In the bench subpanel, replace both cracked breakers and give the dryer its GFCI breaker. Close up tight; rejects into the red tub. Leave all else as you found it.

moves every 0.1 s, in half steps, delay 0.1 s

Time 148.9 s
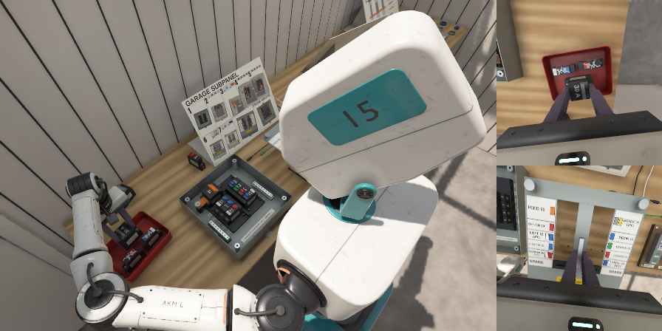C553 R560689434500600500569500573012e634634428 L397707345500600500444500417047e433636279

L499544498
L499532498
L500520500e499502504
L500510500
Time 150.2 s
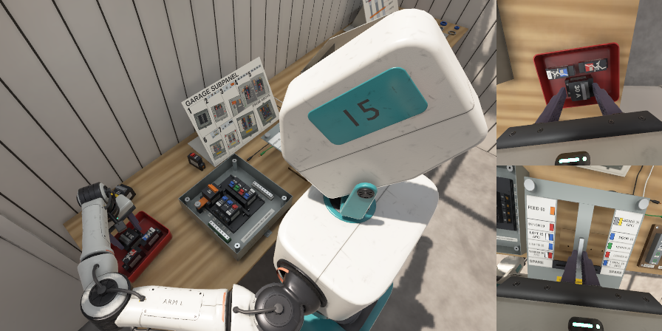C553 R560689434500600500569500573012e634633428 L397719345499600500445500417066e433640280

L500472500
L500456500
L501442496500504500500
L503434487500510500500
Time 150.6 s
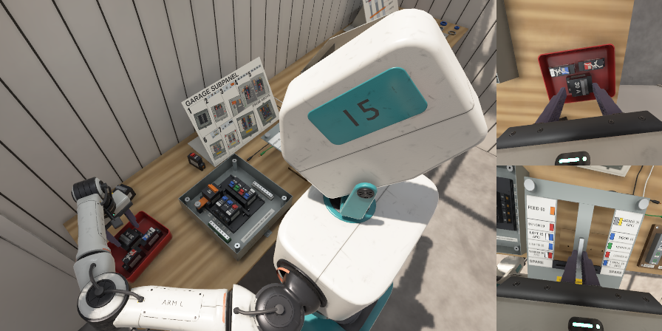C553 R560689434500600500569500573012e634633428 L397711345499600500444500417066e433637279

L504436472500520500500
L506448455499534498500
L509462435499550498500
L512472418499562498500
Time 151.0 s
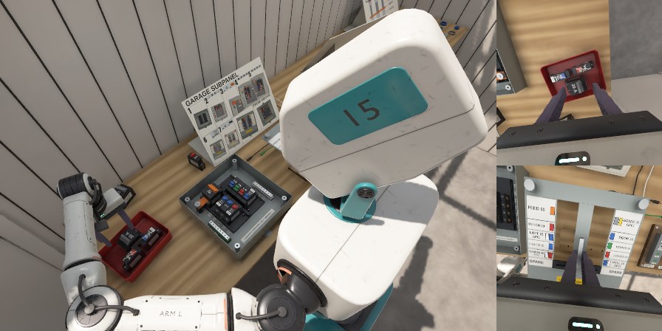C553 R560689434500600500569500573012e634633428 L397700339499600500432500427066e433632273

L513480407500570500500
L514484403500574500500
L512486409498570499500
L511488422498560499500
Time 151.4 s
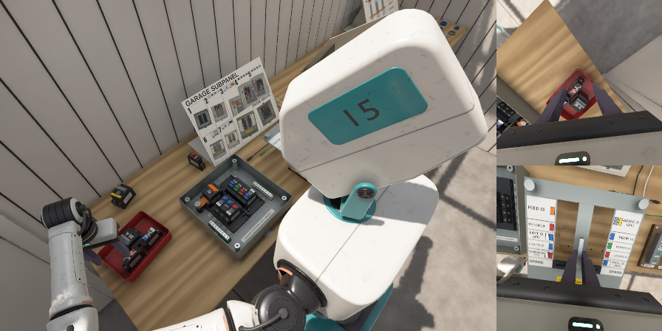C553 R560689434500600500569500573012e634633428 L400694317499600501403499476066e436632253

L508492440499546498500
L505494459499530498500
L504496476499518498500
hold
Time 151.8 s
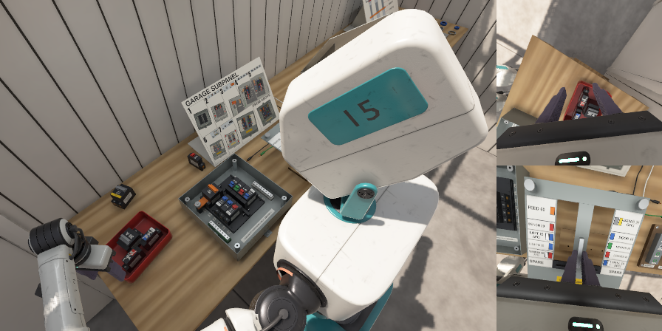C553 R560689434500600500569500573012e634633428 L402693306499600501400499507066e440634242

L501500498
hold
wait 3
L498502501
hold
